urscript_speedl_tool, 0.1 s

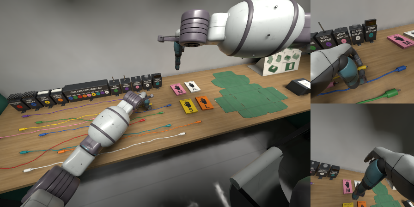R 116 287 601, 4 94 35, 12 -35 93, 85, tips 21 -14 152, 22 129 153, 9 54 93. L -41 657 595, 41 91 11, 27 0 -96, 6, tips 24 -39 133, 27 -77 136, 8 -54 93. Base. Head -27 47. Camera 656, 0 73 68, 100 0 0

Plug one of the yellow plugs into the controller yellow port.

speedl(in_tool([0.000, 0.000, 0.000, 0.00, 0.00, 0.00]), a=5) # right
rq_move(72) # right
set_thumb([0.000, 0.000, 0.000]) # right
set_index([0.000, 0.000, 0.000]) # right
set_middle([0.000, 0.000, 0.000]) # right
speedl(in_tool([-0.003, 0.001, 0.002, 0.00, 0.00, 0.00]), a=5) # left
rq_move(241) # left
set_thumb([0.000, 0.000, 0.000]) # left
set_index([0.000, 0.000, 0.000]) # left
set_middle([0.000, 0.000, 0.000]) # left
set_base([0.000, 0.000, 0.00])
set_head([0.00, 0.00])
